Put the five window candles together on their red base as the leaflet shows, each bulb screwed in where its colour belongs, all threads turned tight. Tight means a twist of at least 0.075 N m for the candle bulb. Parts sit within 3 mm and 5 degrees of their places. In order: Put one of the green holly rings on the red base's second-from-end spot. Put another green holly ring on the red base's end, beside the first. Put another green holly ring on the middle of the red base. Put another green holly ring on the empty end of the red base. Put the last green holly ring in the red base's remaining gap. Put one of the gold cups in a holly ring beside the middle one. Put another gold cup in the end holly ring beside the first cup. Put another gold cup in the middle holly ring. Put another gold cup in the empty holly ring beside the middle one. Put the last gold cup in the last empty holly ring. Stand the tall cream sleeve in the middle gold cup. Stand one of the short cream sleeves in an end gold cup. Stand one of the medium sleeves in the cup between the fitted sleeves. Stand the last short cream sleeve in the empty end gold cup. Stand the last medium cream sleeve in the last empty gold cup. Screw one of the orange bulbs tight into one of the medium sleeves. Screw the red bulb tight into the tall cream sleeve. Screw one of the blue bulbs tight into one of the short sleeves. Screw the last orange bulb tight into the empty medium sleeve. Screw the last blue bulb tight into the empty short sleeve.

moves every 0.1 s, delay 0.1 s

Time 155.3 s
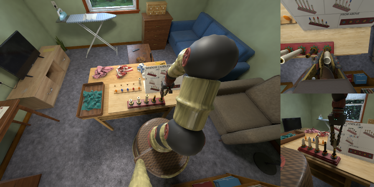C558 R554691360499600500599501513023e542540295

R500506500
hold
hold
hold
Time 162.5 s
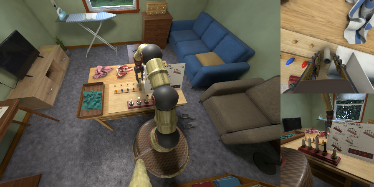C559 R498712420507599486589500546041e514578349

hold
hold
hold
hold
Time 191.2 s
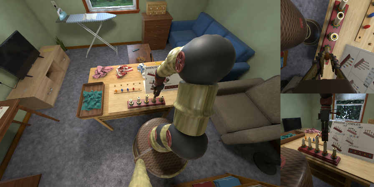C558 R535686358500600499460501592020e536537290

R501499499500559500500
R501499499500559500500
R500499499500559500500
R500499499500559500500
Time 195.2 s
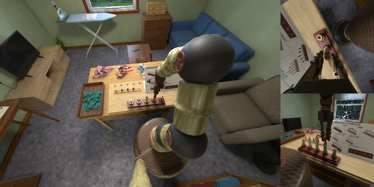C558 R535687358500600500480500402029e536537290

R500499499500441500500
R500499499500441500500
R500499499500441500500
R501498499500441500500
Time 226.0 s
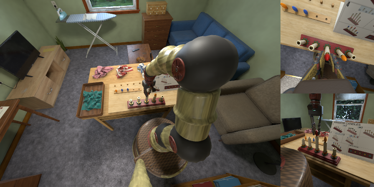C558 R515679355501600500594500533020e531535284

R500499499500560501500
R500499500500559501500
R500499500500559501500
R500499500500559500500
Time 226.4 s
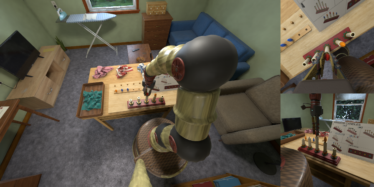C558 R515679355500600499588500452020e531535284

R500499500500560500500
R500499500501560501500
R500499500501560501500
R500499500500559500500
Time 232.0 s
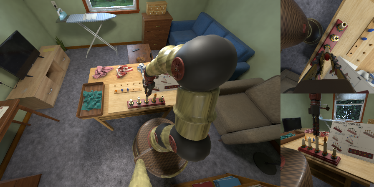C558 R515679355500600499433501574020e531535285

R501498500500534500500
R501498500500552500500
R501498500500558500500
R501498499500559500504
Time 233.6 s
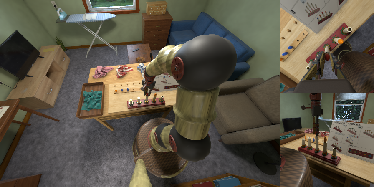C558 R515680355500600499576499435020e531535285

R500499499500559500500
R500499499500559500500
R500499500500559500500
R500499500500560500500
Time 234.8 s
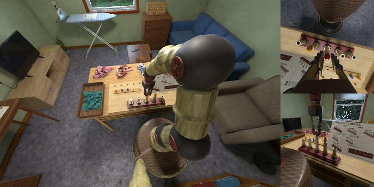C558 R515680356500600499409500458029e531535285

hold
R501498498500487500500
R501498499500465500500
R501498499501448500500
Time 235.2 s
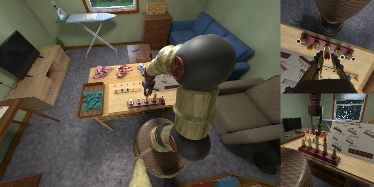C558 R515680355500600499415500447029e531535285

R501499499501442500500
R501499499500441500500
R501499499499441500500
R501498500500441500500
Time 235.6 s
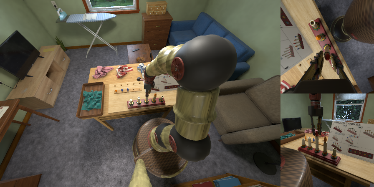C558 R515680355500600500480500402029e531535285

R501498499500440500500
R501498499500440500500
R501499499500441500500
R501499499500441500500
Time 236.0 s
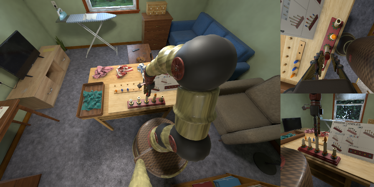C558 R515680355500600500560500420029e531535285

R501499499500441500500
R500498499500441500500
R500498499500441500500
R501498499500440500500
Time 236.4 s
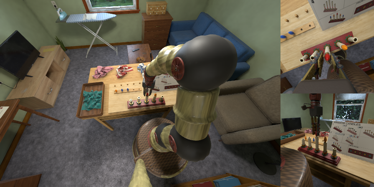C558 R515680355500600500599500490029e531535285

R501499500500440500500
R501499500500441500500
R501499499500441500500
R501498499500441500500
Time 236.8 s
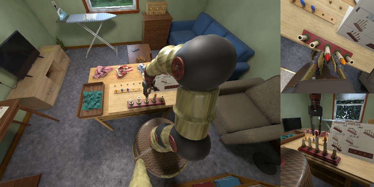C558 R515680355500600499574501567029e531535285

R501498499500441500500
R501498500500441500500
R501499499500441500500
R500499499501453500500
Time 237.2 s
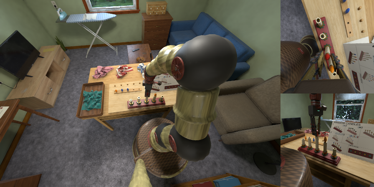C558 R515679355500600499501501600029e531535285

R500499499501475500500
hold
hold
R501499499500500500485
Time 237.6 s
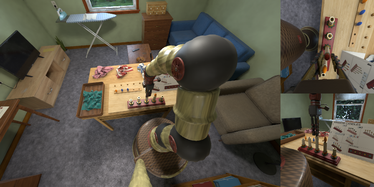C558 R515680355500600500469500595029e531535285

hold
hold
hold
hold
hold
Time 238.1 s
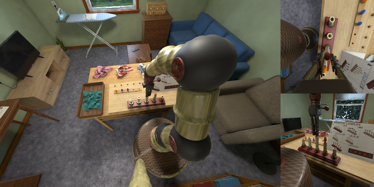C558 R515680355500600500468500595020e531535285

R501498500
R501498500500500500493
hold
hold
R501498499500523500500
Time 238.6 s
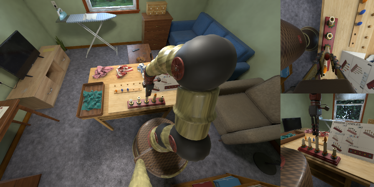C558 R515680355500600499468501595020e531535285

R501498499500547500504
R501498499500559500500
R501498499500559501500
R501499499500559501500
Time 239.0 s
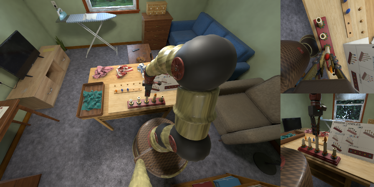C558 R515680355500600499519500598020e531535285

R501499499500559500500
R501499499500559500500
R501499499500559500500
R500499499500560501500
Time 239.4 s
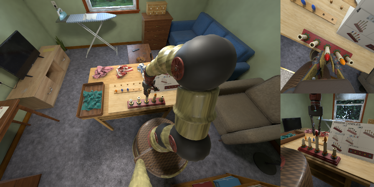C558 R516680355500600500585500552020e531535285

R500499499500560500500
R500499499500559500500
R500499499500559501500
R500499499500559501500
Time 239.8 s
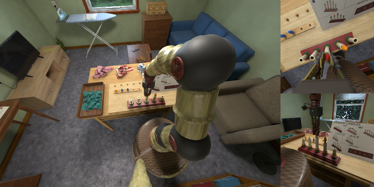C558 R515680355500600499596499472020e531535285

R500499499500560500500
R500499499500560500500
R500499499500560500500
R500499500500559500500
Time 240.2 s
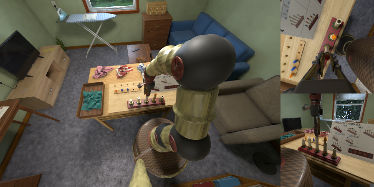C558 R515680355500600499543499410020e531535285

R500499500500559500500
R500499500501560500500
R501499500501561500500
R500499500501560500500
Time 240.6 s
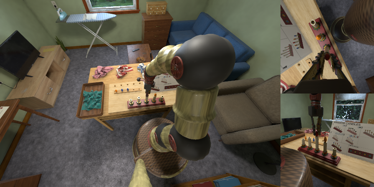C558 R515680355500600499463499407021e531535286

R501499500500556500500
R501499500500537500500
hold
R501499499501503500500
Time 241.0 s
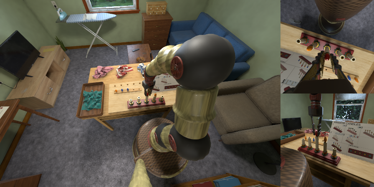C558 R515680355500600499411500455020e531535286

hold
hold
R501499500500500500514
hold
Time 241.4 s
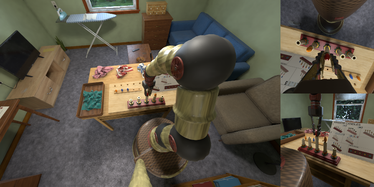C558 R515680355500600500410500457020e531535285

hold
hold
R501499499
hold
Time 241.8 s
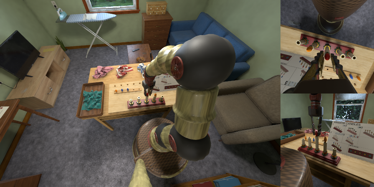C558 R515680355500600499410500457029e531535285

hold
hold
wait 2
R500487499500492500500
R499475500500481500504
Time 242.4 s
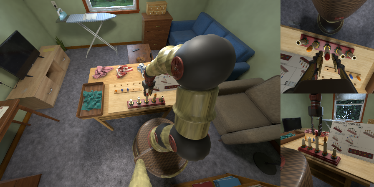C558 R515680355500600500410500457034e531535285

R494471503500469500500
R487478506500461500500
R476492513500457500500
R468505518499456500500
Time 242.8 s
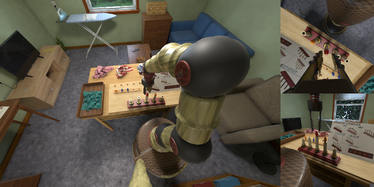C558 R513671357500600500433500426034e532533281

R461517522499454500500
R456521524500452501500
R453524524500450501500
R453523524501450501500
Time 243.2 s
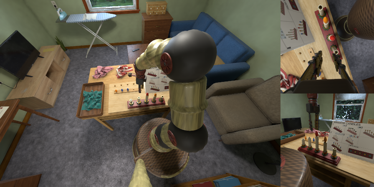C558 R497676365501600499491499400038e525536293

R453523525501450502500
R453523525501450502500
R454524526500450501500
R453524526501450501500
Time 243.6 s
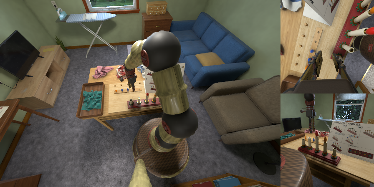C558 R478686375501600499558499419038e513544308

R453523526501450502500
R455522524501451502500
R461520522501457501500
R468518518501464501500
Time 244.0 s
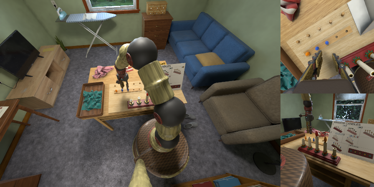C558 R459696385501600499597499476038e501555320

R479516512501472501500
R489515506501479501500
R497509502501488501500
hold
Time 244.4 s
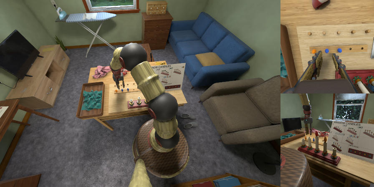C558 R450704390501600499598499518038e494563326

hold
hold
hold
hold
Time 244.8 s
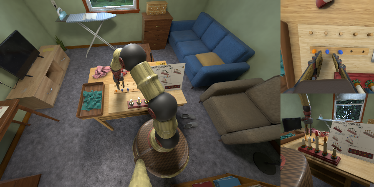C558 R449705391500600500598500522038e493564326

hold
R502498500
hold
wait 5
R502509500
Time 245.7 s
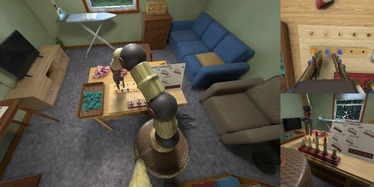C558 R449705391500600500598500522038e494564326

R502519500
R502527499
R501526500500500501500
R502523498
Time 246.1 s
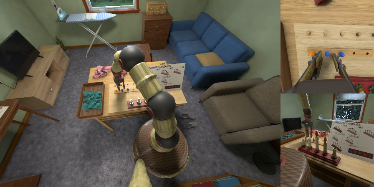C558 R449713391500600500598500522038e492568329

R502518499
R501509499
hold
hold
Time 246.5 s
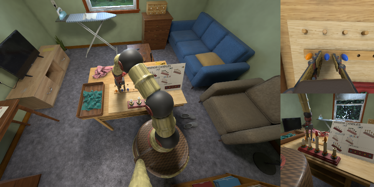C558 R450720390500600499598500521038e490573332

R501497500500500500472
R501498500
hold
hold
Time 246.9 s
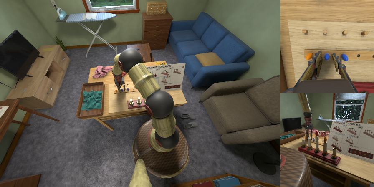C558 R449720391500600499598500521038e490573332

hold
hold
hold
hold
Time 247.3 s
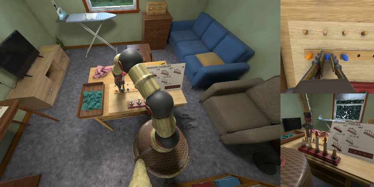C558 R449720391500600499598500521020e490573332

hold
hold
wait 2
R501488499
R502477499500498500500
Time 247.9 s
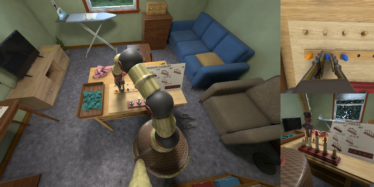C558 R449720391500600499598500521019e490573332

R505468495500489500500
R509468488500478500500
R513472482500465500500
R516478478500455500500
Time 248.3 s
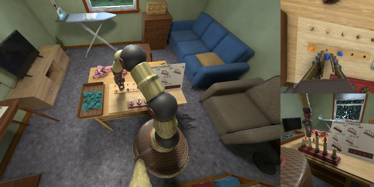C558 R451708388499600500591500541019e494565327

R518482476499450499500
R517482476500449499500
R517482476500448499500
R518482475500448500500
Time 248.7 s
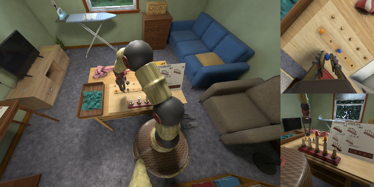C558 R458701379500600500543500590019e499557319

R518482476499448500500
R518482476499449499500
R518482476500449499500
R517482476500449499500
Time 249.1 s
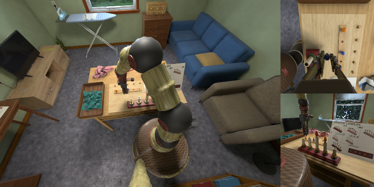C558 R464694369500600500472500596019e505549310

R517481476500448500500
R518482476499448500500
R518482476499449500500
R518482476500449499500
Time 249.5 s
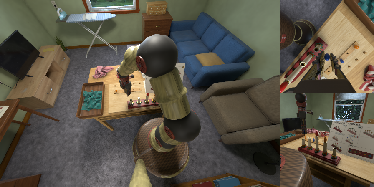C558 R471687360499600500415500553019e512543301

R516483478500451499500
R514487480500455500500
R510496487499462500500
R506504493500470500500
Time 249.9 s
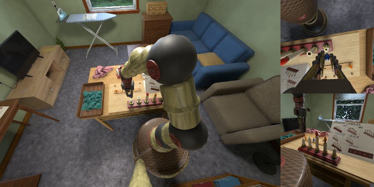C558 R477682352499600500401499490019e518538291

R503505497499482499500
R502501499500493500500
hold
hold
